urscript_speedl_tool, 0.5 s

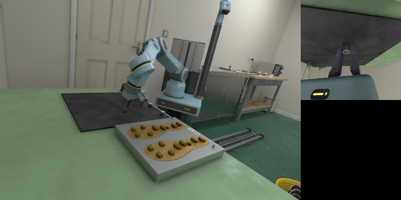R -65 273 689, -25 95 17, -57 0 -82, 19. Camera 336, 5 31 95, 99 -17 0

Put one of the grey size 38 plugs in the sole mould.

speedl(in_tool([0.166, 0.013, -0.104, -0.31, 0.01, -0.95]), a=5)
rq_move(255)
